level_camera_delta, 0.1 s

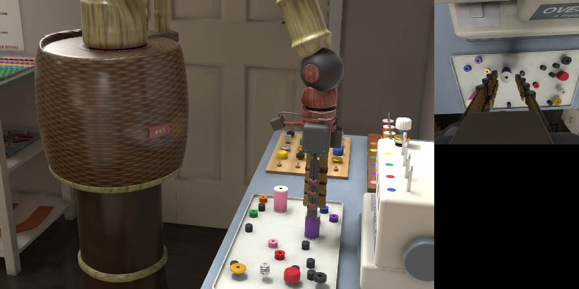R 194 525 1104, -1 100 0, -24 -1 -97, 44. Base. Camera 608, 0 34 94, 100 1 0

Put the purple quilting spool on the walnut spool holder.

R500518500500500500500 B500500500
